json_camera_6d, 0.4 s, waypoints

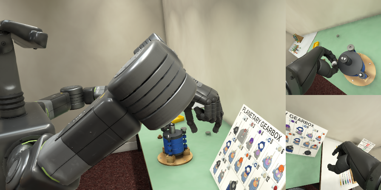R 151 80 736, 12 96 24, 94 -3 -35, 21, tips 15 22 124, 15 72 126, 6 44 74, -10 40 66, -22 39 59. L 101 147 1378, 12 96 25, -62 27 -73, 17, tips 16 -29 124, 24 -61 125, 7 -63 125, -10 -43 56, -22 -42 51. Base. Camera 628, -12 -96 -24
{"right": {"position": [0.151, 0.080, 0.736], "rotation": [0.325, -0.272, 0.906, 0.938, -0.034, -0.346], "gripper": 0.021, "thumb": [0.015, 0.022, 0.124], "index": [0.015, 0.072, 0.126], "middle": [0.006, 0.044, 0.074], "ring": [-0.010, 0.040, 0.066], "little": [-0.022, 0.039, 0.059]}, "left": {"position": [0.101, 0.147, 1.378], "rotation": [0.772, 0.066, -0.633, -0.625, 0.266, -0.734], "gripper": 0.017, "thumb": [0.016, -0.029, 0.124], "index": [0.024, -0.061, 0.125], "middle": [0.007, -0.063, 0.125], "ring": [-0.010, -0.043, 0.056], "little": [-0.022, -0.042, 0.051]}, "base": [0.000, 0.000, 0.000]}

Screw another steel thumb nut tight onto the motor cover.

{"right": {"position": [0.151, 0.080, 0.735], "rotation": [0.325, -0.273, 0.906, 0.938, -0.033, -0.346], "gripper": 0.021, "thumb": [0.015, 0.021, 0.124], "index": [0.015, 0.071, 0.126], "middle": [0.006, 0.044, 0.074], "ring": [-0.010, 0.040, 0.066], "little": [-0.021, 0.039, 0.059]}, "left": {"position": [0.100, 0.145, 1.378], "rotation": [0.691, 0.097, -0.716, -0.713, 0.255, -0.653], "gripper": 0.002, "thumb": [0.015, -0.054, 0.115], "index": [0.022, -0.050, 0.121], "middle": [0.006, -0.050, 0.119], "ring": [-0.011, -0.042, 0.056], "little": [-0.022, -0.042, 0.051]}, "base": [0.000, 0.000, 0.000]}
